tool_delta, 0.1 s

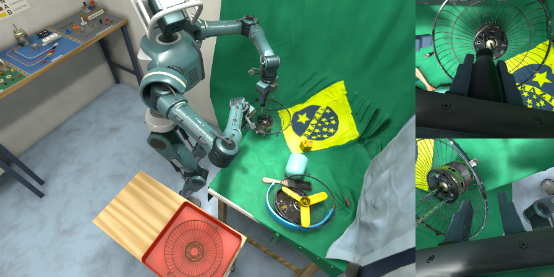R 167 924 812, 32 91 26, -70 41 -58, 35. L 247 845 906, -1 100 -1, 71 1 71, 29. Base. Camera 1820, -3 78 62, 100 4 0

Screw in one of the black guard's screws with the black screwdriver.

R500500500 L500500496500500450471 B500500500
